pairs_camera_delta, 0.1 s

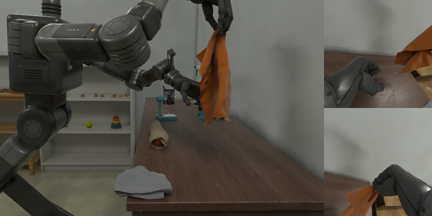R 169 -217 742, 23 97 10, 92 -18 -35, 0, tips 15 43 124, 25 50 126, 4 48 125, -13 47 121, -28 49 109. L 117 -18 922, 3 74 -68, -100 -4 -9, 34, tips 15 -22 125, 21 -72 126, 4 -71 126, -13 -72 122, -27 -74 109. Base. Camera 1108, 1 -98 -18

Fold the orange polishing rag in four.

R: position x=+0 y=-1 z=+0 rotation rx=-0.1 ry=+5.5 rz=+1.1 grip=+1 thumb thumb_x=+2 thumb_y=+19 thumb_z=-8 index index_x=-5 index_y=-14 index_z=-6 middle middle_x=+0 middle_y=-6 middle_z=-3 ring ring_x=+0 ring_y=+0 ring_z=+0 little little_x=+0 little_y=+0 little_z=+0 | L: position x=+1 y=+0 z=-4 rotation rx=+0.0 ry=-2.1 rz=-0.9 grip=+1 thumb thumb_x=+0 thumb_y=+0 thumb_z=+0 index index_x=+0 index_y=+0 index_z=+0 middle middle_x=+0 middle_y=+0 middle_z=+0 ring ring_x=+0 ring_y=+0 ring_z=+0 little little_x=+0 little_y=+0 little_z=+0
